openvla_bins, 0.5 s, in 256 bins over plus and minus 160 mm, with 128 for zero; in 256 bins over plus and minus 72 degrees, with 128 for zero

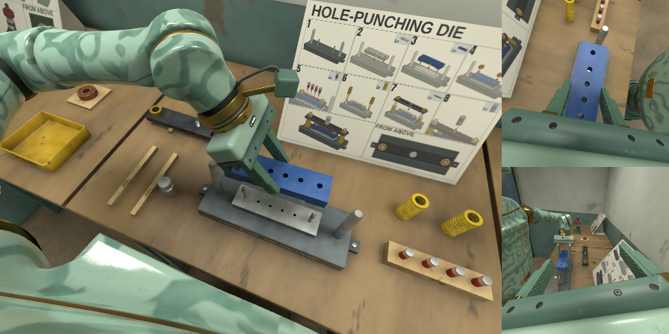R 383 -94 181, -91 -28 30, 35 -91 23, 110. L 41 8 385, 54 61 58, -34 79 -51, 48. Base. Camera 1331, 0 -55 -84

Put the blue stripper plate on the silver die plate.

128 128 128 128 128 128 255 132 150 147 127 129 130 80 128 128 128
